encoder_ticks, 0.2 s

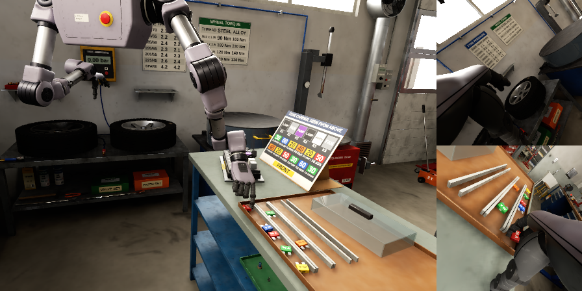R joints -48 33 86 20 -74 154, -70 -546 19, -5 9 -99, -87 -49 0, 60, tips 15 -4 124, 25 98 126, 5 43 74, -11 40 66, -27 38 59. L joints -25 5 135 0 -45 -2, 408 288 310, 47 8 -88, -88 10 -46, 96, tips 15 12 123, 26 -105 124, 5 -106 125, -16 -106 122, -40 -102 103. Torso joints 714. Base. Camera -1007 -579 508, 95 14 -29, 16 -99 5
1496,2422,3027,2274,1209,3803,60,15,-4,124,25,98,126,5,43,74,-11,40,66,-27,38,59,1763,2104,3585,2045,1536,2022,96,15,12,123,26,-105,124,5,-106,125,-16,-106,122,-40,-102,103,714,0,0,2048

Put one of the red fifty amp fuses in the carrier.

1489,2426,3020,2280,1224,3801,61,15,-4,124,26,101,125,5,43,75,-11,40,66,-27,38,59,1762,2104,3585,2045,1536,2022,96,15,12,123,26,-105,124,5,-106,125,-16,-106,122,-40,-102,103,714,0,0,2048
